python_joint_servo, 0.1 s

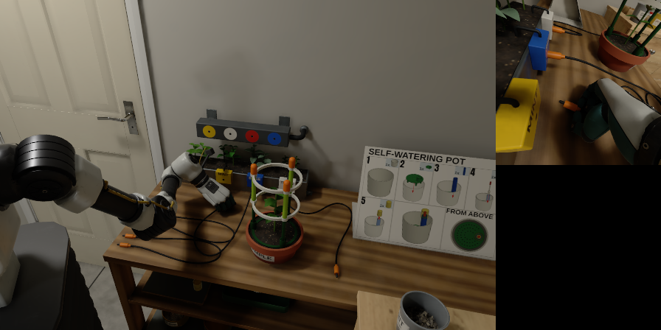R joints 18 31 61 -10 -95 139, 363 -615 -4, 19 -28 -94, -83 -55 0, 2, tips 18 34 106, 18 58 108, 6 43 74, -10 40 66, -21 39 59. Torso joints 377. Base. Camera -618 -363 823, 80 -27 -54, -33 -95 0
arm.servo_j([0.322, 0.536, 1.063, -0.173, -1.664, 2.435])
arm.gripper.move(0.002)
arm.move_thumb(0.018, 0.034, 0.106)
arm.move_index(0.018, 0.058, 0.108)
arm.move_middle(0.006, 0.043, 0.074)
arm.move_ring(-0.010, 0.040, 0.066)
arm.move_little(-0.021, 0.039, 0.059)
torso.move(0.377)
base.move(0.000, 0.000, 0.000)

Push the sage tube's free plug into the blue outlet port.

arm.servo_j([0.322, 0.536, 1.062, -0.174, -1.663, 2.435])
arm.gripper.move(0.000)
arm.move_thumb(0.018, 0.037, 0.106)
arm.move_index(0.019, 0.053, 0.108)
